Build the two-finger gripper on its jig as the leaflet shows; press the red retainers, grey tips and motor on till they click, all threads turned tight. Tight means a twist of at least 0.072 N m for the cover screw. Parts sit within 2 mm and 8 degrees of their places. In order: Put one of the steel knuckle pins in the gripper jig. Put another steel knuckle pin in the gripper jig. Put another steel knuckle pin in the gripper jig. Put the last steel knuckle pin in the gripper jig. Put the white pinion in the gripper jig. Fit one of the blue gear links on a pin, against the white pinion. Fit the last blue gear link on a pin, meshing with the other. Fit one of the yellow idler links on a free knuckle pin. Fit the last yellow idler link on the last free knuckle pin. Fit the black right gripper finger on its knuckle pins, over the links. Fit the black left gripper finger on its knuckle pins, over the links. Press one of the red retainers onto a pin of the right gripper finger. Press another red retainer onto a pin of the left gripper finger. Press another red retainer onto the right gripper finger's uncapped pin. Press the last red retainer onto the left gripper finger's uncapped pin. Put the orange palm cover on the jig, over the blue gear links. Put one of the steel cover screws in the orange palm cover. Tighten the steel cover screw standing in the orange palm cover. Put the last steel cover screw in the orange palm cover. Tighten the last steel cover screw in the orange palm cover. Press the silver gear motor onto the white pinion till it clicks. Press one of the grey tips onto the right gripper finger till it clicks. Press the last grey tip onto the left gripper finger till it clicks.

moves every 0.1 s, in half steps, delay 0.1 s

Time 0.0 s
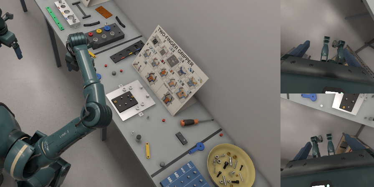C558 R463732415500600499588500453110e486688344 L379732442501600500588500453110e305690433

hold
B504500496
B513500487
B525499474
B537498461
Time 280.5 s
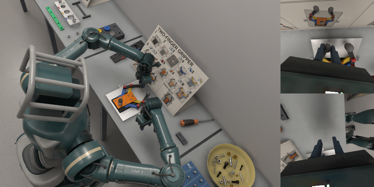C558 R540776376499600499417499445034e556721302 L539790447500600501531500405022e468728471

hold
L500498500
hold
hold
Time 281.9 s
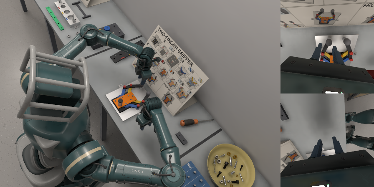C558 R540776376499600499417499445034e556721302 L534778451501600501531501405039e464723473

L417460560
L407458565e404480547
L409460562e401484539
L423466553e418490528
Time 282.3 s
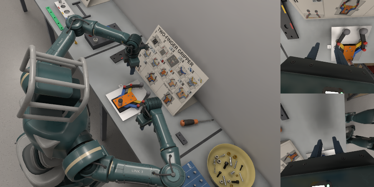C558 R540776376499600499417499445034e556721302 L516770463501600501531500405050e444719483

L440474542
L459482530
L474490518
L487494509
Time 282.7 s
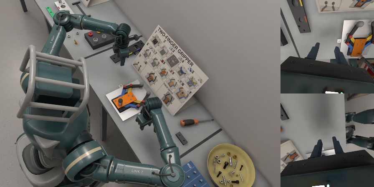C558 R540776376499600499417499445034e556721302 L506766470501600500531500405050e433719486

hold
hold
hold
hold
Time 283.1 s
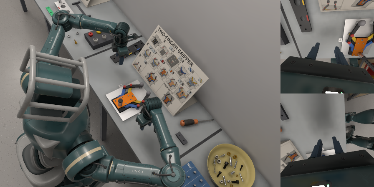C558 R540776376499600499417499445034e556721302 L506765470500600500531500405050e433719486

hold
hold
hold
hold
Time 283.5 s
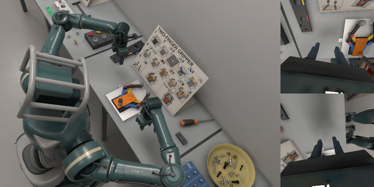C558 R540776376499600499417499445034e556721302 L506765470500600501531500405050e433719486

hold
hold
hold
hold
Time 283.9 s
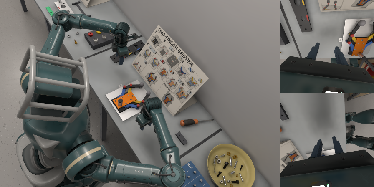C558 R540776376499600499417499445034e556721302 L506765470500600501531500405050e433719486

done
